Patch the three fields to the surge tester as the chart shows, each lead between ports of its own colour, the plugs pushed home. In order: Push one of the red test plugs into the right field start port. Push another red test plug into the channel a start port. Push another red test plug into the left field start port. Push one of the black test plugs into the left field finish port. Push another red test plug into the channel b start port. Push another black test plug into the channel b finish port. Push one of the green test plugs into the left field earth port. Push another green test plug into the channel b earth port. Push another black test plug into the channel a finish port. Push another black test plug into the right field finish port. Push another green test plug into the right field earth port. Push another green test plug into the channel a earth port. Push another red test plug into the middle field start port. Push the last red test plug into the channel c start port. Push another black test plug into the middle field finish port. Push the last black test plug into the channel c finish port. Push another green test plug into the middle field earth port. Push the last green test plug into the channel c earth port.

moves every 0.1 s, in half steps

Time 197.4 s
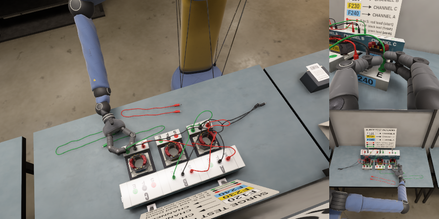C563 R441736312554505416416494446002t500486659i515508660m485511660e388660473

R506494497501486508500t500496499i500508499m500506499
R511490491505476514500t500493501i500511500m500508500
R509490491503480510500t500492501i500511501m500509500
R506492497502492504500t500494501i500506501m500506501
Rt500498499m500502500
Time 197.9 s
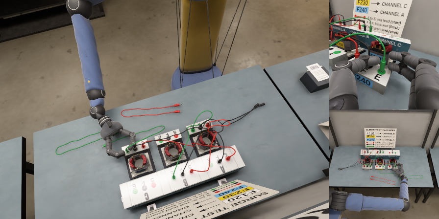C563 R443736311563511423424490436020t500478659i515520660m485520660e389656469

hold
Rt500501500i500499500m500499500
hold
hold
R502494500
hold
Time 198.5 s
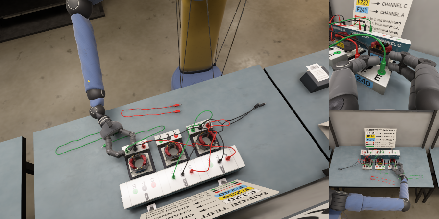C563 R443736311563511423424490436018t500479659i515519660m485519660e388656469

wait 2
R500494502
R500494504t500504500i500496500m500496500
Rt500505500i500495500m500495500
Ri500495500m500495500
R502494502t500504500i500495500m500495500
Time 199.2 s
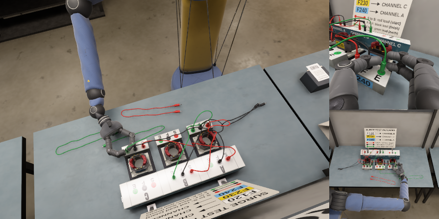C563 R443735311563511423424490436010t500483659i515515660m485515660e388656469

Rt500499500i500495500m500495500
Ri500495500m500500499
Ri500495500
Ri500495500m500501500
Ri500494499
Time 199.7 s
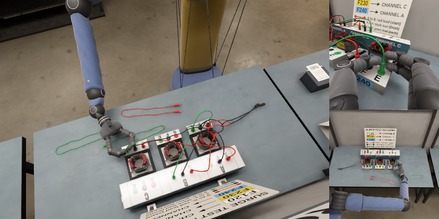C563 R443735311563511423424490436008t500481659i515509661m485514660e388656469

Ri500494499
Rt500504498i500498498m500499499
Rt500508496i500496497m500495497
Rt500512494i500493495m500492496
Rt500512494i500491495m500492496
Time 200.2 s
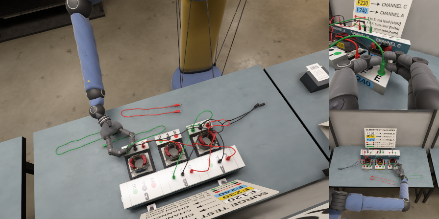C563 R443735311563511423424490436005t500483658i515507660m485513659e388656469

hold
R500496504
R498498504t500511494
R498504504m500492496
R500510504
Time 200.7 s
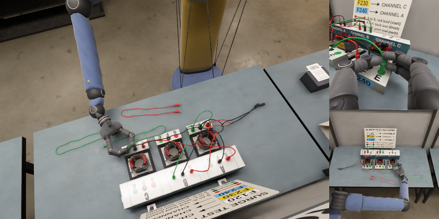C563 R443735311563511423424490436002t500484658i515505659m485512659e388656469

R502514504i500492496
R500518502m500492496
R500520502
R502520504
R502516504
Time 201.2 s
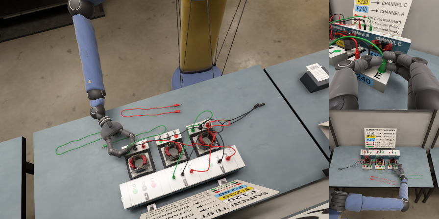C563 R443737311563511423424490436002t500485658i515505659m485512659e389658468

hold
R500510504
R500504504
R500502504
hold
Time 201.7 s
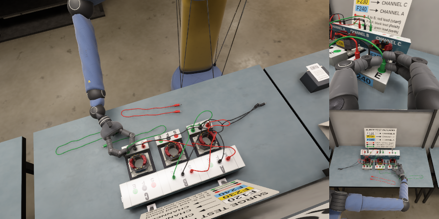C563 R443737311563511423424490436002t500485658i515505659m485512659e389657469

hold
Rt500509495i500494497m500493497
Rt500503498i500503499m500499499
Rt500496500i500511500m500506500
Rt500494502i500514501m500508501
Rt500494502i500513501m500509501
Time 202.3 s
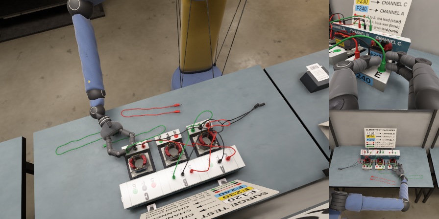C563 R442738311563511423424490436012t500481659i515514659m485516660e389657469

R504498502t500495501i500508501m500505501
Rt500498499i500503500m500502500
Rt500500499
R500492506i500499500
R495488512t500501500
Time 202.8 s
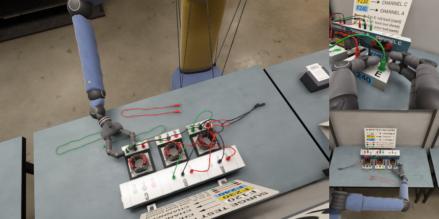C563 R442738311563511423424490436022t500477659i515521660m485521660e389657469

R488482521
R479478530e485480513
R475468536501498508500
R481456537502492522500
R479450538505488543500
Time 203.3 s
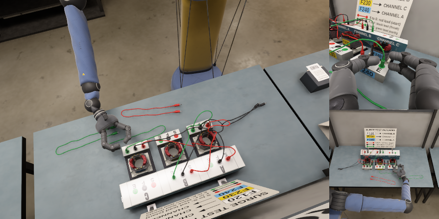C563 R437731319564516425426485434021t500478659i515521660m485521660e382645474

R473452540505484559500
R464460541506480569500
R459474533508476575500
R454488520508474577500
R453502508510468577500
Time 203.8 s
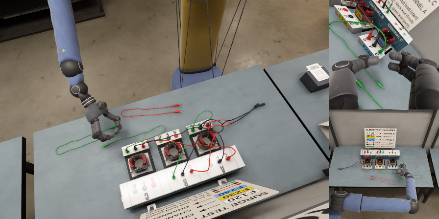C563 R427725327553556436460451423021t500478659i515521660m485521660e373620480

R456516498514464575500
R461524491518460574500e531508420
R469530487522456570500e545516397
R477530484529454567500e560518379
R487534487533454561500e573520364
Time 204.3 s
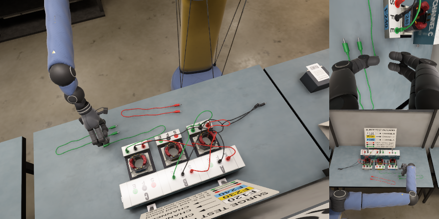C563 R415734326525589463524457413021t500478659i515521660m485521660e381621462

R495538490536458555500e586520357
R499542492534466549500e591518365
R502538494527476536500
R504528498520484524500
R504512502511494513500
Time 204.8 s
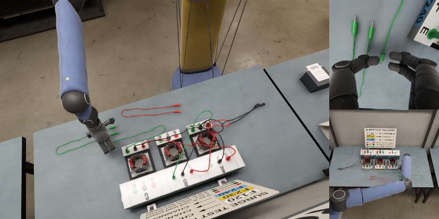C563 R413745325498600490558494419021t500478659i515521660m485521660e398624436

hold
hold
hold
hold
R500510502500508502500t500501500i500498500m500498500
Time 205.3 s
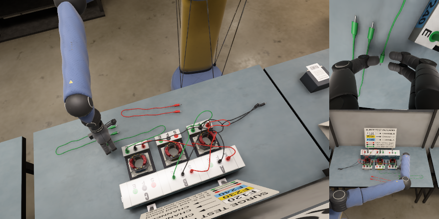C563 R414746324495600492558496419021t500478659i515521660m485521660e400624433

R498524504500516502500t500501499i500499499m500499499
R500526504500512500500t500503499i500497499m500497499
R502518502t500501500i500499500m500499500
R504512502t500503499i500497499m500497499
R504506502t500501501i500500501m500499501
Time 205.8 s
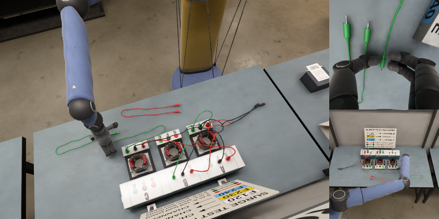C563 R414752325494600493552497415016t500480658i515518659m485519660e402628432

R502500502t500502500i500499500m500499500
Rt500499501i500501501m500500501
Rt500504500i500496501m500495500
hold
Rt500504500i500496501m500495500
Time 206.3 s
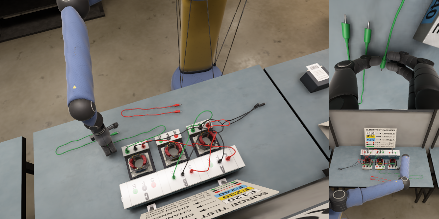C563 R414752325494600493552497415009t500484658i515515660m485515660e402628432

Rt500504500i500495500m500495500
Rt500499500m500499500
Ri500495500m500501500
Rt500501499i500499500m500498499
Rt500505497i500498498m500496498
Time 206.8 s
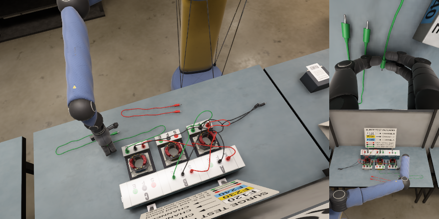C563 R414752324495600493552497415007t500483659i515511660m485513660e402628432

Rt500508496i500496497m500493497
Rt500508496
R502494504
R502486504
R502476502m500494497
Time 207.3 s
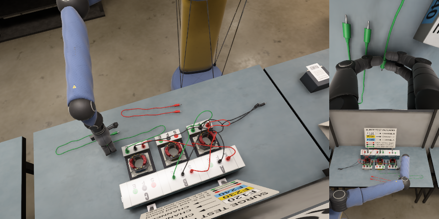C563 R413752325494600493552497415004t500486658i515512659m485512660e402628433

R502468502
R502462504
R502458504
R502464502
hold
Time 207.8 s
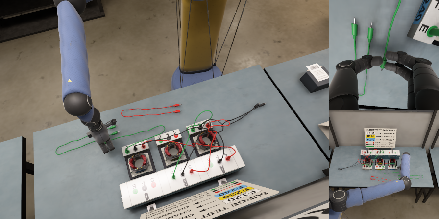C563 R413743325494600492552496415004t500486658i515512659m485512660e400624434

hold
hold
R502496502
R502490504498500500500t500508496i500494498m500493497
R504464504488502497500i500494497
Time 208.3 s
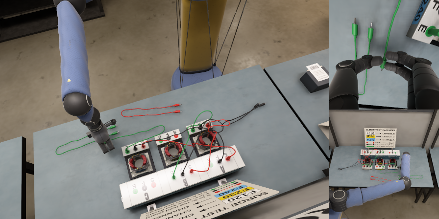C563 R414742325494600492552496415004t500486658i515512659m485512660e399624434

R506434504477506492500m500492496e447472564
R514404505463512485500t500509495i500493497
R528386504458518478500
R542380499456520472500
R555380493456520468500
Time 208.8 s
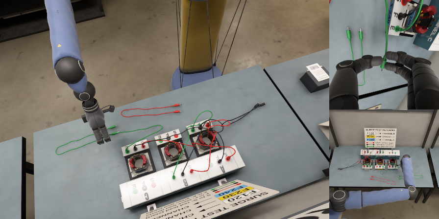C563 R419718324505592461538463415003t500486658i515511660m485512660e382615458

R567384490459518464500
R577390486463516463500
R590398483467514461500
R598406482469512459500
R606424481473510458500e495496514
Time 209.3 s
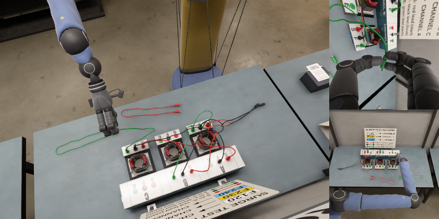C563 R441689318523571433507430429003t500486658i515511660m485512660e374611474

R616438478478510456500
R627456474482508454500
R631478475488504455500
R631490473492504455500
R633500473494504455500e531548446
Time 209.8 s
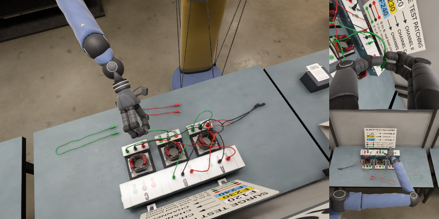C563 R474680311541548423473426439003t500486658i515511660m485512660e378617467

R633508473496504455500e537554441
R635508473498502456500e543562437
R635512473500502454500e551572436
R633512471500504452500e557578437
R631522471502506448500e567590437
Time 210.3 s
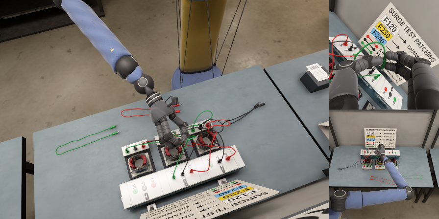C563 R506682303554531421446441440003t500486658i515511660m485512660e390633450

R627534470504508446500e577604442
R609560473508508451500e580608452
R586590477510510457500e581610465
R560606483509512465500e576604478
R541612489508510473500e567592489
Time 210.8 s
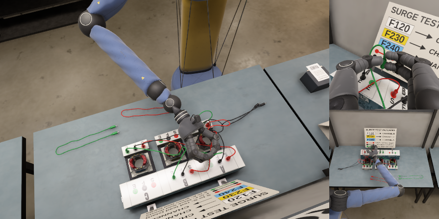C563 R535701295556512418421477442003t500486658i515511660m485512660e410660438

R522590496508508481500e550570498
R512562499505508488500e536550501
R506532500502506494500e522528500
R504512502500502498500
hold
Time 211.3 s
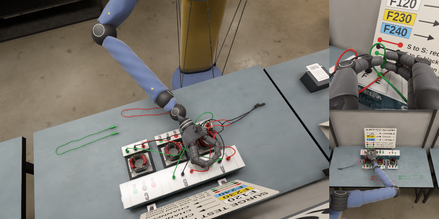C563 R538716293554509416417488446003t500486658i515511660m485512660e418670438

hold
hold
hold
R502504500498500498500
R502512500496500496500
R502516500
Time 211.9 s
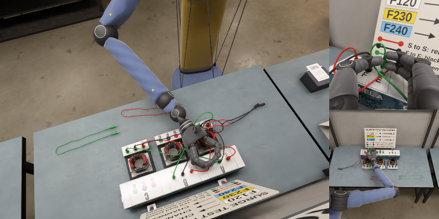C563 R538718293554507416417489446003t500486658i515511660m485512660e419672438

R502512502
R500504504498502500500
R497500508
R484498521
R471496534
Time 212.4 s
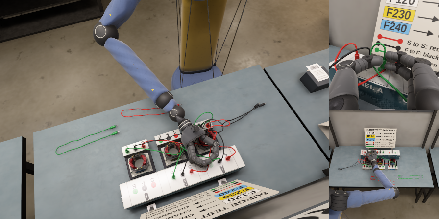C563 R535720296553507415416489447003t500486658i515511660m485512660e419674440

R471496534
R482496523e483490511
R504494500
R524492480
R532490473
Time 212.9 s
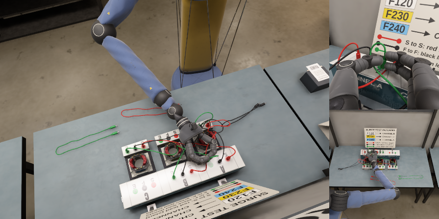C563 R535719296553506416416489446003t500486658i515511660m485512660e416672442

R528486474
R517488487
R506492499
hold
hold
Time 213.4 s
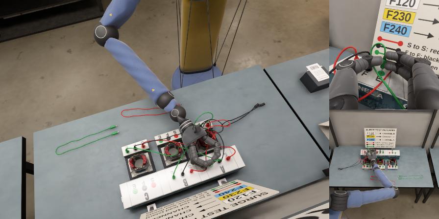C563 R538718294553506416416489446003t500486658i515511660m485512660e419673439

hold
R502500500500498500500
R502504500t500513492i500490494m500489494
R502506502t500514492i500489494m500487494
R502506502t500514491m500487493
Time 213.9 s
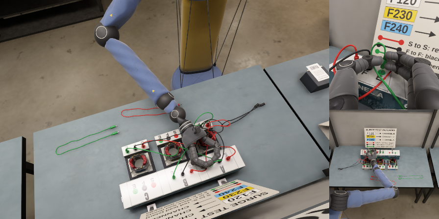C563 R538720293554507416417489446002t500486658i515511659m485512660e420674439

R502504502t500514491i500489494
R502504502t500515491
R502506502
R502508504
R502512504e506502497
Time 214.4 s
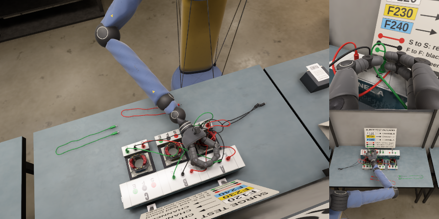C563 R538721293554506416417489446002t500487659i515511659m485512660e421675439

R502516502
R502516502
R502520504
R502522504
R502524504
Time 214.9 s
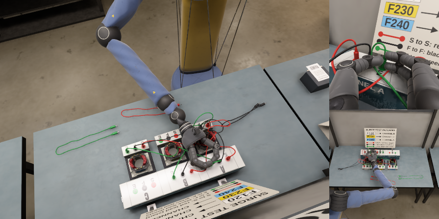C563 R538723293554506416417489446002t500487659i515511660m485512660e422675439

R502520502
R502514504
R502508502
R502504502
hold
